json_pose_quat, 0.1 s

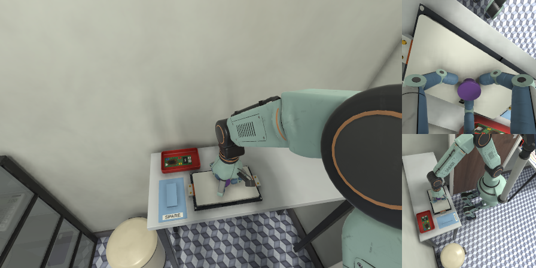R 426 163 818, 0 0 -100, -24 97 0, 41, tips 0 -29 132, 24 14 131, -24 14 131. Base. Camera 68 217 1390, 73 6 -68, 8 -100 0
{"arm": {"position": [0.426, 0.163, 0.818], "rotation": [0.002, 0.123, -0.992, -0.001], "gripper": 0.041, "thumb": [0.000, -0.029, 0.132], "index": [0.024, 0.014, 0.131], "middle": [-0.024, 0.014, 0.131]}, "base": [0.000, 0.000, 0.000]}

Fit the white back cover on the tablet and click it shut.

{"arm": {"gripper": 0.053, "thumb": [0.000, -0.034, 0.132], "index": [0.030, 0.017, 0.133], "middle": [-0.030, 0.017, 0.133]}}
